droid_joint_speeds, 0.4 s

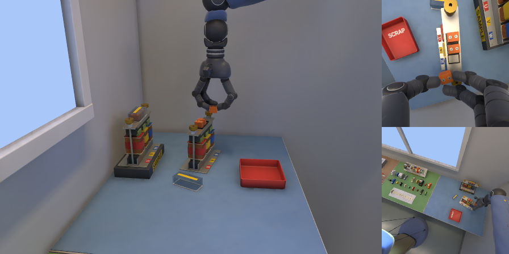R joints 90 71 -104 85 -75 1 122, 701 -700 1025, 0 0 -100, 95 -30 0, 11, tips 0 -20 160, 15 21 162, -15 5 156. Torso joints 896. Base. Camera 562 317 1322, 20 -92 -34, -98 -21 -1

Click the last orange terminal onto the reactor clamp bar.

[-0.11, -0.15, 0.05, -0.07, 0.04, -0.02, 0.56, 1.00, 0.000, 0.000, 0.000, 0.000, -0.003, -0.002, 0.000, 0.001, 0.003, 0.000, 0.000, 0.000, 0.000]
